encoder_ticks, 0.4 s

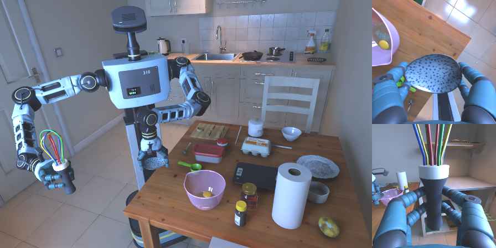R joints 14 88 -48 93 35 47 129, 519 -371 282, 77 64 0, 64 -77 0, 21, tips 19 -19 130, 19 19 130, -19 19 130, -19 -19 130. L joints 62 4 -70 82 -121 102 -36, 448 -46 188, 0 1 -100, -27 -96 -1, 90, tips 19 51 131, 19 -55 132, -19 -51 131, -19 54 131. Torso joints 735. Base. Camera 1282 -173 788, -84 29 -45, 35 93 -7
2207,3045,1497,3110,2446,2578,3517,21,19,-19,130,19,19,130,-19,19,130,-19,-19,130,2758,2093,1247,2976,674,3204,1639,90,19,51,131,19,-55,132,-19,-51,131,-19,54,131,735,0,0,2048

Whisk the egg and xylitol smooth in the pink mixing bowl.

2207,3045,1497,3110,2446,2579,3517,6,19,9,116,19,-25,97,-18,-25,98,-19,25,100,2669,2070,1156,2850,608,3033,1601,76,19,41,132,19,-37,133,-18,-33,132,-18,37,132,735,0,0,2048
